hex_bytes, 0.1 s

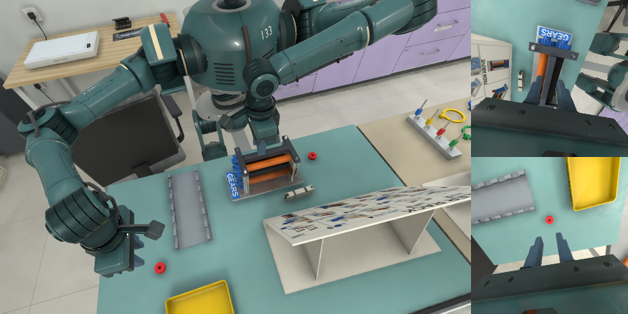R -247 507 135, -1 100 0, 26 0 -97, 27. L 29 488 402, 0 100 -1, -24 1 97, 29. Base. Camera 661, -6 80 60, 100 7 0

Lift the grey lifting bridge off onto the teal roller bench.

800800800800800800C1A7F57F68757FF8007E4BDA800800800
